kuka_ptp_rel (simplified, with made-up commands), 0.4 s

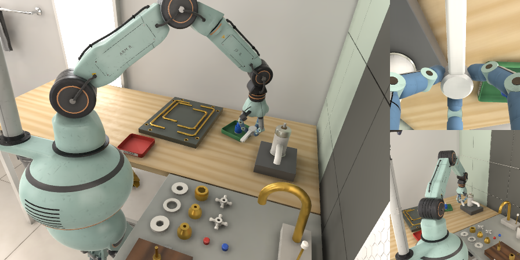R joints 57 45 84 14 43 -104, 337 -506 123, 13 -6 -99, 79 61 7, 26, tips 0 -20 146, 20 13 146, -17 10 145. Torso joints 301. Base. Camera -609 -526 696, 81 22 -54, 29 -96 4

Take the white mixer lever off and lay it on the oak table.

PTP_REL {A1 -1.51, A2 3.99, A3 7.41, A4 7.55, A5 -14.83, A6 0.60}
GRIP(11.2)
